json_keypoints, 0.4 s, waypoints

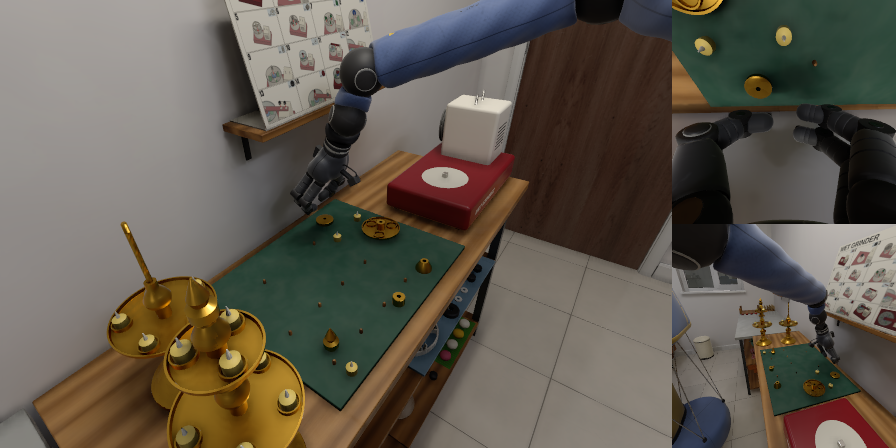R 929 -450 883, 42 -1 -91, 14 99 5, 25, tips 0 -24 159, 15 24 160, -15 22 160. Base. Camera 421 186 1373, 47 -67 -57, -84 -55 -5
{"arm": {"points": [879.6, -448.2, 992.4, 926.4, -472.0, 882.1, 932.6, -427.5, 884.4], "thumb": [0.0, -24.4, 158.5], "index": [15.2, 23.8, 160.3], "middle": [-15.2, 22.5, 160.2]}, "base": [0.0, 0.0, 0.000]}

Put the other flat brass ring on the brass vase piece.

{"arm": {"points": [881.0, -451.5, 989.4, 927.0, -477.6, 878.8, 933.9, -427.6, 881.4], "thumb": [0.0, -30.4, 158.4], "index": [15.2, 28.9, 160.2], "middle": [-15.2, 28.9, 160.0]}}
